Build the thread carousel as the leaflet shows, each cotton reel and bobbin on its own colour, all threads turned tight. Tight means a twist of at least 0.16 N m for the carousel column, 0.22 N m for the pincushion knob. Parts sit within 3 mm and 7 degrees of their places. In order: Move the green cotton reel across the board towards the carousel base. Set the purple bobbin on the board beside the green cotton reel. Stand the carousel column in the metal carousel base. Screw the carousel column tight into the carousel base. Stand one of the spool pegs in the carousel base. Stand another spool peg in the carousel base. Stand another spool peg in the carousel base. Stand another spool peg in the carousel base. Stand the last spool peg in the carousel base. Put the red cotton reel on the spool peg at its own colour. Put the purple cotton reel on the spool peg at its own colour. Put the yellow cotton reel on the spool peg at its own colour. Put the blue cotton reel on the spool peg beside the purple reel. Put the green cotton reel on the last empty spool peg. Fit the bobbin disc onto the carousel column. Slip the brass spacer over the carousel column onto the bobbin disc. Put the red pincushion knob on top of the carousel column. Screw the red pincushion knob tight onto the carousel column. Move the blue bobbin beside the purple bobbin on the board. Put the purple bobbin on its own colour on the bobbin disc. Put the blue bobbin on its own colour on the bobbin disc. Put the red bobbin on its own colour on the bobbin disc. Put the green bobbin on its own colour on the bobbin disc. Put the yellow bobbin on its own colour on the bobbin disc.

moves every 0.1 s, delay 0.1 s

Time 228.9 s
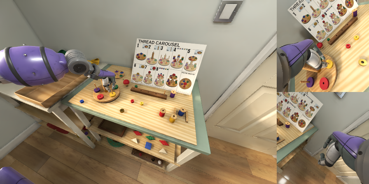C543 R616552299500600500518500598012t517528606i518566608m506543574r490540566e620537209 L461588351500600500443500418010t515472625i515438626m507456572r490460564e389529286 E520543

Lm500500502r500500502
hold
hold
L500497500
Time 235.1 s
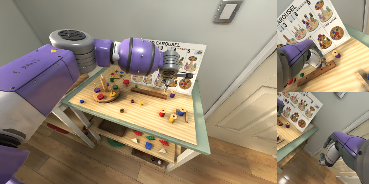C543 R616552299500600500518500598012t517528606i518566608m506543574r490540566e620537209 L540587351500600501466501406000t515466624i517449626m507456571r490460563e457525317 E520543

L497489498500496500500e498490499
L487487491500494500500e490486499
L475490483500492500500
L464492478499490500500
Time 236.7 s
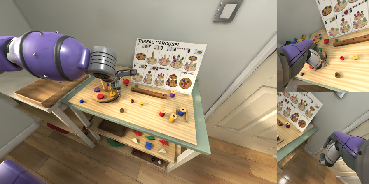C543 R616551299500600500518500598012t517528606i518566608m506543574r490540566e620537209 L471578336500600500518500402000t515466624i517449626m507456571r490460563e401521298 E520543

L449499514499490500500
L450499517500490500500
L453502518500490501500
L463507517500490501500
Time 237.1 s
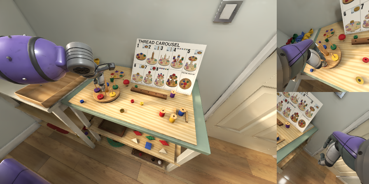C543 R616552299500600500518500598012t517528606i518566608m506543574r490540566e620537209 L450578343500600500532500405000t515466624i517449626m507456571r490460563e390525286 E520543

L475511514500491501500
L487511508500493501500
L495510503500495500500
hold
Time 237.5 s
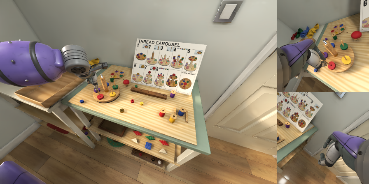C543 R616552299500600500518500598012t517528606i518566608m506543574r490540566e620537209 L443582347500600499542500409000t515466624i517449626m507456571r490460563e389527285 E520543

hold
hold
L501501500
L501503500
L500506500
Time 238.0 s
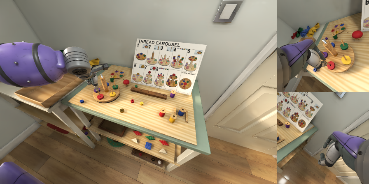C543 R616552299500600500518500598012t517528606i518566608m506543574r490540566e620537209 L443583347500600500542500409000t515466624i517449626m507456571r490460563e389527286 E520543

L500507500
L500505500
hold
hold
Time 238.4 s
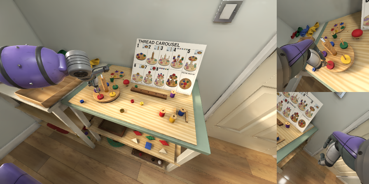C543 R616552299500600500518500598012t517528606i518566608m506543574r490540566e620537209 L443585347500600500542500409000t515466624i517449626m507456571r490460563e389528286 E520543

hold
L500499500
hold
L500500500
L500502500
hold
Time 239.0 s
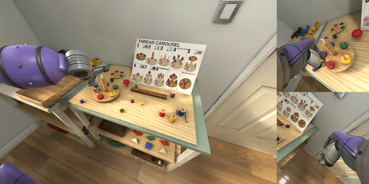C543 R616552299500600500518500598012t517528606i518566608m506543574r490540566e620537209 L443585347500600500542500409000t515466624i517449626m507456571r490460563e389528286 E520543

hold
hold
L500503500
L500507500
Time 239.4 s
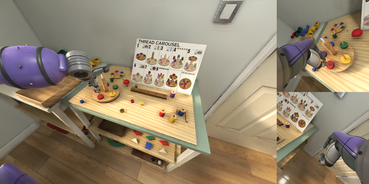C543 R616552299500600500518500598012t517528606i518566608m506543574r490540566e620537209 L443586347500600500542500409000t515466624i517449626m507456571r490460563e389528286 E520543

L500508500
L500505500
L500502500
L500501500
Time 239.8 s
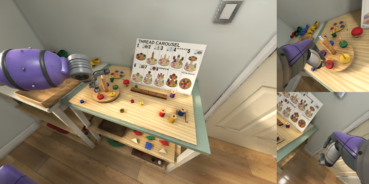C543 R616552299500600500518500598012t517528606i518566608m506543574r490540566e620537209 L443588347500600500542500409000t515466624i517449626m507456571r490460563e389528286 E520543

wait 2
Lt501498499
Lt501500500
Lt500501500
Lt500501500i500498501
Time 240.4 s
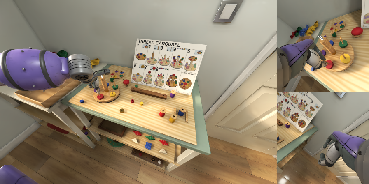C543 R616552299500600500518500598012t517528606i518566608m506543574r490540566e620537209 L443588347500600500542500409000t515467625i517449625m507456571r490460563e389528286 E520543

Lt500502500i500496501
Lt500502500i499495501
Lt500507500i498488500m500500501r500500501
Lt500512500i498484500m500500502r500500502
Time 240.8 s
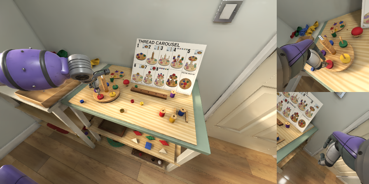C543 R616552299500600500518500598012t517528606i518566608m506543574r490540566e620537209 L443588347500600500542500409004t515470625i516445626m507456571r490460563e389528286 E520543

Lt500515500i499482499m500500503r500500503
Lt500510500
Lt500504500
Lt500499500
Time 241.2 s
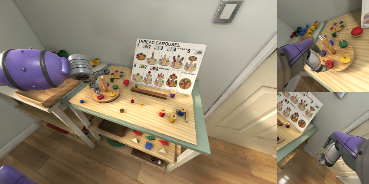C543 R616552299500600500518500598012t517528606i518566608m506543574r490540566e620537209 L443588347500600500542500409028t515484625i515426625m507456574r490460566e389528286 E520543

Lt500497500i500499500
hold
L500497500
L500492500
L502482500500501500500
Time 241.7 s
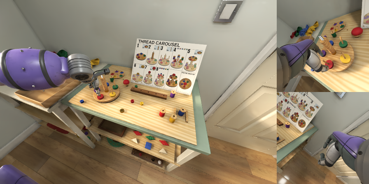C543 R616552299500600500518500598012t517528606i518566608m506543574r490540566e620537209 L443587347500600500542500409026t515482625i515425625m507456574r490460566e389528286 E520543

L506472498500503500500
Re500501500 L518468494500504500500e506487506
L536470489500504500500e516482518
L551476485500504500500e529478529
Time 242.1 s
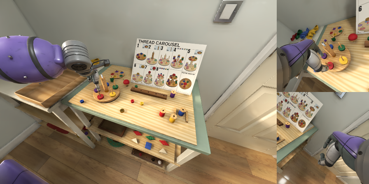C543 R616551299500600500518500598012t517528606i518566608m506543574r490540566e620537209 L451575345500600500538500407026t515482625i515425625m507456574r490460566e392523289 E520543

L559483482500504500500
L560489482500503500500
L562494481499504500500
L563498480499504500500e556485532
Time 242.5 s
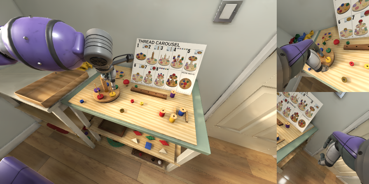C543 R616551299500600500518500598012t517528606i518566608m506543574r490540566e620537209 L472570338500600500534500406026t515482625i515425625m507456574r490460566e404517299 E520543

L563500480500504500500e559484527
L562503481500504500500
L562506481500504500500
L561510481500503499500e562501514
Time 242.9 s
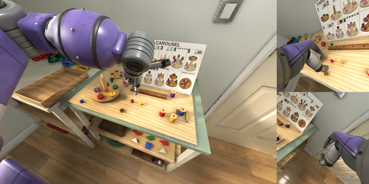C543 R616551299500600500518500598012t517528606i518566608m506543574r490540566e620537209 L502570329499600500528500404026t515482625i515425625m507456574r490460566e435511313 E520543

L561514481500504499500e563504509
L557521482500504500500e558509505
L549528484500504500500e553515501
L536533488500504499500e538518500
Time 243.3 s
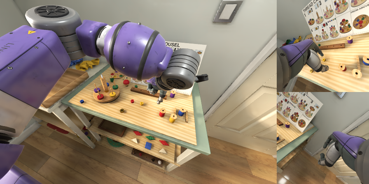C543 R616552299500600500518500598012t517528606i518566608m506543574r490540566e620537209 L525579321499600500523500403026t515482625i515425625m507456574r490460566e461515315 E520543

L520533494500504499500
L508528498500503499500
L502518500500502499500
L500509500
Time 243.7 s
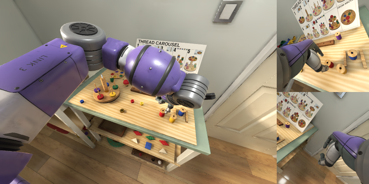C543 R616552299500600500518500598012t517528606i518566608m506543574r490540566e620537209 L531591319499600500519500402026t515482625i515425625m507456574r490460566e467522315 E520543

L499504500500501500500
hold
hold
hold
L500505500
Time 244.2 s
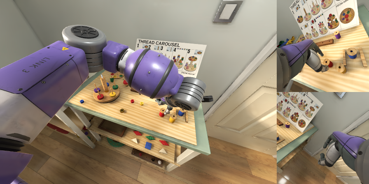C543 R616552299500600500518500598012t517528606i518566608m506543574r490540566e620537209 L531592319499600500518500402026t515482625i515425625m507456574r490460566e466523315 E520543

L500511500
L500515499500500499500
L499516499
L499512500
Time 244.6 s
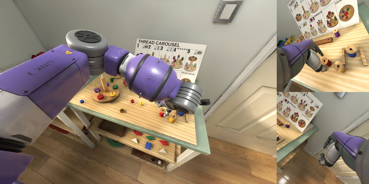C543 R616552299500600500518500598012t517528606i518566608m506543574r490540566e620537209 L531597319500600500518500402026t515482625i515425625m507456574r490460566e467526316 E520543

L500508500
hold
hold
hold
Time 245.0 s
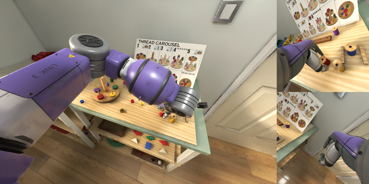C543 R616552299500600500518500598012t517528606i518566608m506543574r490540566e620537209 L531599319500600500518500402026t515482625i515425625m507456574r490460566e467527316 E520543

Lt500495500i500505500
hold
Lt500495500i500505500
Lt500495500i500505500
Lt500495500i500505500
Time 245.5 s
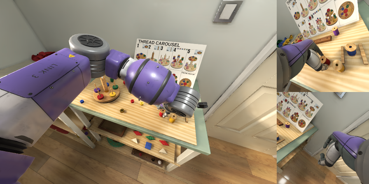C543 R616552299500600500518500598012t517528606i518566608m506543574r490540566e620537209 L531599319500600500518500402017t515476625i515431625m507456574r490460566e467527316 E520543

Lt500495500i500505500
Lt500498500i500502500
Lt500494498i501505498r500500499
Lt500490497i501509497m500500497r500500497
hold
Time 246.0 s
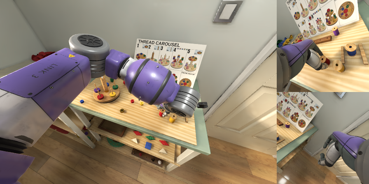C543 R616552299500600500518500598012t517528606i518566608m506543574r490540566e620537209 L531599319500600500518500402013t515473625i515433625m507456574r490460565e467527316 E520543

L500498500t501491498m500500497r500500497e500496500
L500495500500499500500m500500497r500500497e500494500
L495491501500498500500m500500497e497493500
L487487503500497500500m500500497r500500497
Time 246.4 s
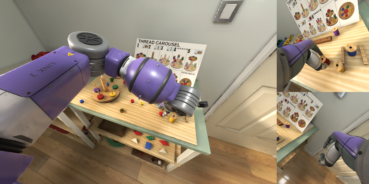C543 R616551299500600500518500598012t517528606i518566608m506543574r490540566e620537209 L531597319500600500519500402013t515473624i515433625m507456569r490460561e466525316 E520543

L476483508500497500500
L464483511500497500500m500500497r500499497
L454484514500496501500e454487501
L449485516500496501500m500500497e447486497
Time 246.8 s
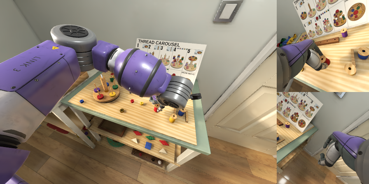C543 R616551299500600500518500598012t517528606i518566608m506543574r490540566e620537209 L521591322501600500522500403013t515473624i515433625m507456566r490459558e457522317 E520543

L446485517500496501500m500499498r500499499e443488493
L444485517500496500500e440493488
L444485516500496500500e441493483
L444485517500496501500m500500499r500499499
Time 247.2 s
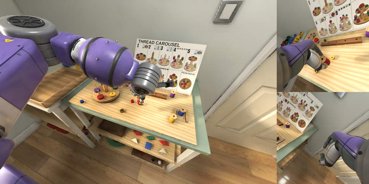C543 R616552299500600500518500598012t517528606i518566608m506543574r490540566e620537209 L496584330501600500529500404013t515473624i515433625m507455563r490458556e427517312 E520543

L444485517500496501500
L444485517499496501500
L445485517500497501500e451504468
L445485517500497500500e455506465
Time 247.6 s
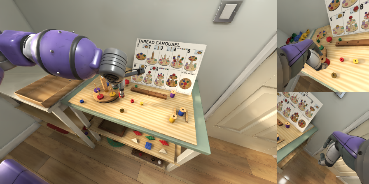C543 R616551299500600500518500598012t517528606i518566608m506543574r490540566e620537209 L473578337500600500534500406013t515473624i515433625m507455562r490457556e405518300 E520543

L445487517500496500500e462509466
L448488516500496501500
L456494513500496501500
L468503509500496501500
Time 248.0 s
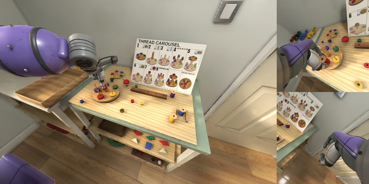C543 R616551299500600500518500598012t517528606i518566608m506543574r490540566e620537209 L450572344500600500538500408013t515473624i515433625m507455562r490457556e391522287 E520543

L481508506500496500500
L492510503
L498507501
hold
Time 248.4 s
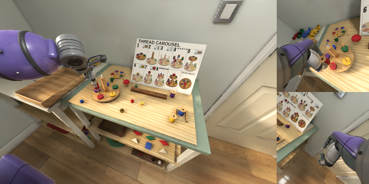C543 R616551299500600500518500598012t517528606i518566608m506543574r490540566e620537209 L443576346500600499542499409013t515473624i515433625m507455562r490457556e388524285 E520543

L500501500
hold
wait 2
L501502499501499499500
L501504499
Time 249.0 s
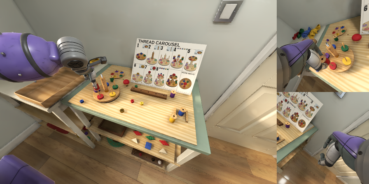C543 R616551299500600500518500598012t517528606i518566608m506543574r490540566e620537209 L443576346500600500542500409013t515473624i515433625m507455562r490457556e388525285 E520543

L500506500
hold
hold
hold
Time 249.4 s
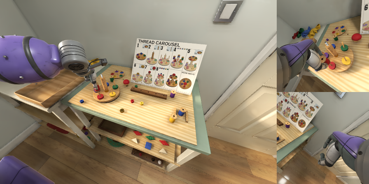C543 R616551299500600500518500598012t517528606i518566608m506543574r490540566e620537209 L443578346501600500543500410013t515473624i515433625m507455562r490457556e388525285 E520543

L500502500
L500505500499500500500
L500508500
L500510500
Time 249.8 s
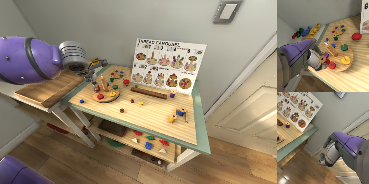C543 R616551299500600500518500598012t517528606i518566608m506543574r490540566e620537209 L443580346501600499543499410013t515473624i515433625m507455562r490457556e388525285 E520543

L500514500
L500518500
L500520500
L500518500
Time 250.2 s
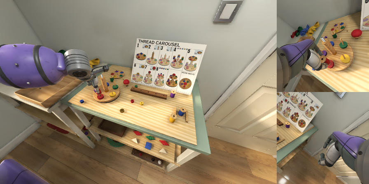C543 R616551299500600500518500598012t517528606i518566608m506543574r490540566e620537209 L443587346501600499543499410013t515473624i515433625m507455562r490457556e389527286 E520543

L499513500
L500508500
L500504500
hold
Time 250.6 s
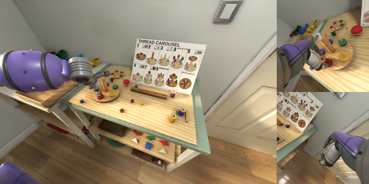C543 R616551299500600500518500598012t517528606i518566608m506543574r490540566e620537209 L443590346501600500543499410013t515473624i515433625m507455562r490457556e389528286 E520543

hold
Lt501496499i501504499
Lt500499500i500500501
Lt500501500i500499500
Lt500502500i500499500
Lt500502500i500498499
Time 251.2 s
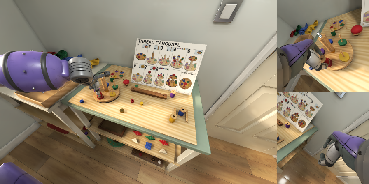C543 R616551299500600500518500598012t517528606i518566608m506543574r490540566e620537209 L443591346501600499543499410015t515474624i515432625m507455562r490457556e389528286 E520543

Lt500503500i500497500
Lt500507500i500494500m500501504r500501504
Lm500501506r500501505
Lm499500507r500501505
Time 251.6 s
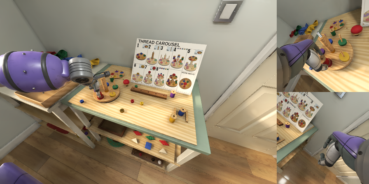C543 R616551299500600500518500598012t517528606i518566608m506543574r490540566e620537209 L443591346501600499543499410024t515480624i515426625m507456566r490458559e389528286 E520543

Lm499500506r500501505
L500497500500501500500m500500505r500501505
L500492500500502500500m500500502r500501504
L502483499500503500500m500500502e498494496
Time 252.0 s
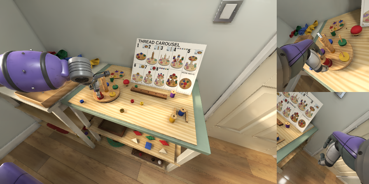C543 R616551299500600500518500598012t517528606i518566608m506543574r490540566e620537209 L443589346501600499542499409026t515482624i515425625m506456573r490459565e389528285 E520543

Re500497499 L504474497500504500500e498492496
L516469493500505500500
L532472486500506500500m500500501
L547476483500507500500
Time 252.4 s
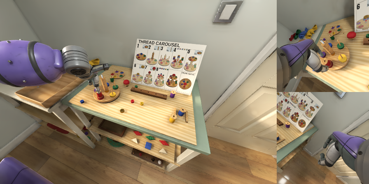C543 R616552299500600500518500598012t517528606i518566608m506543574r490540566e620537209 L450578343501600500535500406026t515482624i515425625m506456574r490460566e390524287 E520543

L555483483500506500500e533479532
L559488486499506500500e541475535
L560491489499506500500e547477534
L562494492500506500500e553482533
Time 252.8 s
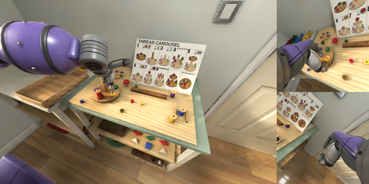C543 R616552299500600500518500598012t517528606i518566608m506543574r490540566e620537209 L474572337500600500527499404026t515482624i515425625m506457574r490460566e406515301 E520543

L563497495500506500500e556487530
L564498498500507500500e558489525
L561500502500506500500e556492519
L562502505500506500500e557495515
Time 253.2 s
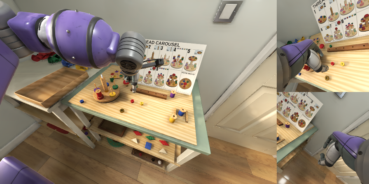C543 R616552299500600500518500598012t517528606i518566608m506543574r490540566e620536209 L497571335500600500519500402026t515482624i515425625m506457574r490460566e424510309 E520543

L561503509500506499500
L562505513500507499500
L559507516500507499500
L557510519501506500500e551511501
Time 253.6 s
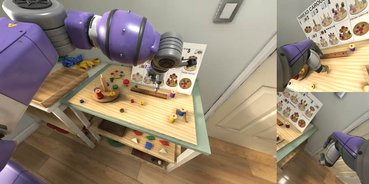C543 R616551299500600500518500598012t517528606i518566608m506543574r490540566e620536209 L526573340499600499509499400026t515482624i515425625m506457574r490460566e454511315 E520543

L556513523501506499500e551511497
Re500499499 L551518525501506499500
L545524526501506499500
L532527521502506499500
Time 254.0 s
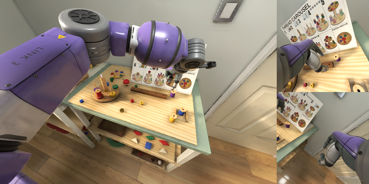C543 R616551299500600500518500598012t517528606i518566608m506543574r490540566e620536209 L549580349499600498500498400026t515482624i515425625m506457574r490460566e475518313 E520543

L518530514501507500500
L507525508501506500500
L501516504501504499500
L499510502501502499500
